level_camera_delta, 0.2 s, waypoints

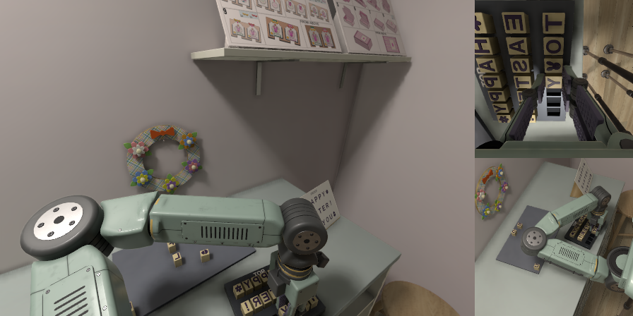R 107 489 262, 0 100 0, 41 0 -91, 25. Base. Camera 531, 0 41 91, 100 0 0

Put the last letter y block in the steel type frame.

R500500500500500500514 B500500500
